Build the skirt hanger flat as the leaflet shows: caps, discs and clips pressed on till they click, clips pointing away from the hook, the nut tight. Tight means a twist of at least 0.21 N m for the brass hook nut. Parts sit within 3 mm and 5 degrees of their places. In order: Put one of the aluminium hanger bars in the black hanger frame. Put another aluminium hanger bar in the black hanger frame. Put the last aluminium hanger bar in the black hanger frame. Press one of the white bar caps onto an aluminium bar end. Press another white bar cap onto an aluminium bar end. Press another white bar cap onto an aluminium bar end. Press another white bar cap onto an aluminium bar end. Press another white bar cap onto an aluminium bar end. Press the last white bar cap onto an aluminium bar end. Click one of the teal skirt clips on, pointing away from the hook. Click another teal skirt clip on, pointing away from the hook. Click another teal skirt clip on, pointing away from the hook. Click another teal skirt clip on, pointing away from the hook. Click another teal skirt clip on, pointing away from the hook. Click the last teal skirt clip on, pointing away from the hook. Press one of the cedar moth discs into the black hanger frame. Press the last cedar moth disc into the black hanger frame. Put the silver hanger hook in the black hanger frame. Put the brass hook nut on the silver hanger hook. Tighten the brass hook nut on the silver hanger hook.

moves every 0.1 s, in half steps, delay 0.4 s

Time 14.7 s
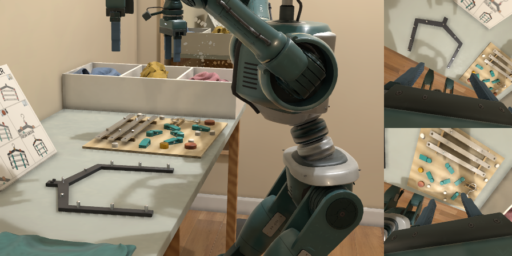C515 R488578766500600501455500589056e557527794 L456555659501600500489500599110e507512605

R454570513500462500500e455532504
R454568513501462502500
R456566514501462502500
R462560512501462502500
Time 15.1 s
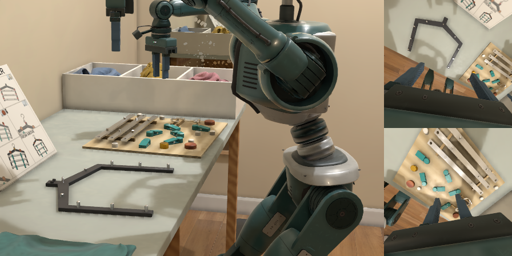C515 R478593769500600500431500573036e548535798 L456555659500600500489500599110e506512605

R467550510501464502500
R473538508501468502500
R477530507501474502500
R484520504500482500500
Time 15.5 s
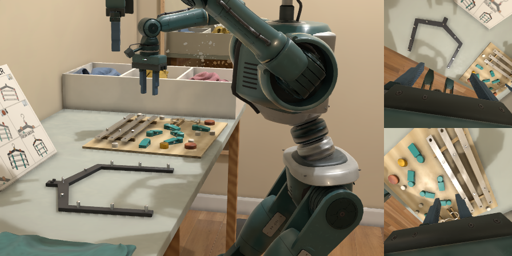C515 R469608772501600500414500550036e538540798 L456555659500600500489500599110e507512605

R490512502498488501500
hold
hold
R500500500
